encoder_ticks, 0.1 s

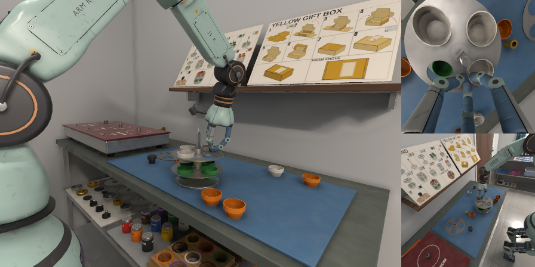R joints 6 22 100 20 49 -34, 482 8 124, 3 24 -97, 97 24 9, 1, tips 0 -7 147, 9 6 147, -7 4 146. Torso joints 230. Base. Camera -63 -448 291, 72 68 -17, 69 -72 2
2117,2300,3189,2275,2610,1666,1,0,-7,147,9,6,147,-7,4,146,230,0,0,2048

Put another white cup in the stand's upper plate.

2117,2303,3190,2276,2605,1664,0,0,0,143,-1,-2,141,1,1,142,230,0,0,2048
